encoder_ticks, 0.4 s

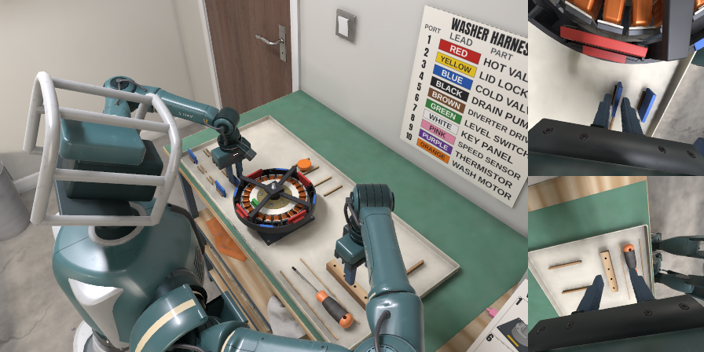R joints 128 53 -116 112 -67 86 -37, 407 -233 156, 0 1 -100, -100 -1 0, 46. L joints 118 64 -125 116 -83 76 -43, 401 299 37, -1 0 -100, -100 0 1, 19. Torso joints 334. Base. Camera 19 -561 878, 36 65 -67, 83 -55 -7
3505,2648,724,3325,1283,3031,1624,46,3387,2772,620,3364,1100,2912,1563,19,334,0,0,2048

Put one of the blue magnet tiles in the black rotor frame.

3505,2648,724,3325,1283,3031,1624,46,3387,2773,621,3364,1100,2913,1563,0,334,0,0,2048
